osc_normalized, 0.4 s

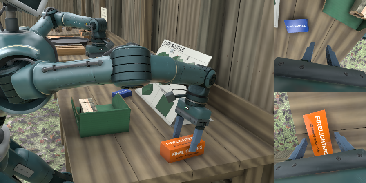R 507 -298 48, -21 -2 -98, -11 99 0, 80. L 359 258 133, 1 -1 -100, -98 -19 -1, 34. Base. Camera 103 -971 474, 32 89 -33, 94 -33 3

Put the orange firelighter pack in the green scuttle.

[-0.013, 0.000, -0.062, 0.000, 0.000, 0.000, -0.28, 0.000, 0.000, 0.000, 0.000, 0.000, 0.000, 0.38, 0.000, 0.000, 0.000]
